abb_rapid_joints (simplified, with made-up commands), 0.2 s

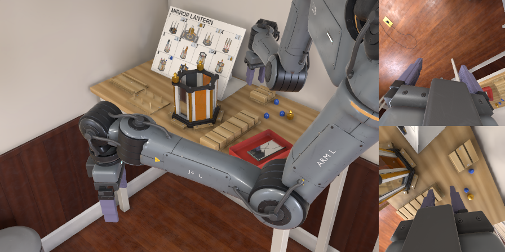R joints 8 -1 83 91 24 -82 -42, 125 -655 146, 9 -13 -99, -91 -41 -3, 40. L joints 16 -6 -21 85 1 -103 21, 496 63 246, 0 0 -100, 0 -100 0, 94. Torso joints 656. Base. Camera 281 712 917, 6 -81 -58, -100 -5 -3
T_ROB_R: MoveAbsJ [7.9,-0.8,83.1,90.5,24.3,-81.7,-41.8], v10, fine, tool0;
T_ROB_R: g_MoveTo 39.8;
T_ROB_L: MoveAbsJ [16.4,-6.4,-21.2,85.2,0.8,-102.8,21.3], v10, fine, tool0;
T_ROB_L: g_MoveTo 94.0;
Set_torso [656.5];
Set_base [0.0,0.0,0.0];

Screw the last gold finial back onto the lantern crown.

T_ROB_R: MoveAbsJ [6.4,-1.5,89.5,88.7,17.8,-82.1,-48.3], v300, fine, tool0;
Set_base [-0.1,0.0,0.0];
